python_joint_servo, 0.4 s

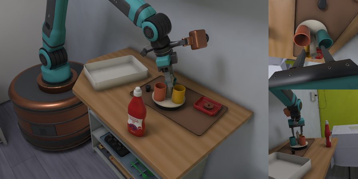R joints -9 19 95 11 48 -32, 870 168 796, 28 20 -94, -57 82 0, 52. Camera 1363 -460 1287, -62 54 -57, 65 76 2
arm.servo_j([-0.165, 0.324, 1.659, 0.198, 0.846, -0.554])
arm.gripper.move(0.052)

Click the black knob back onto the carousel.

arm.servo_j([-0.167, 0.301, 1.628, 0.174, 0.923, -0.529])
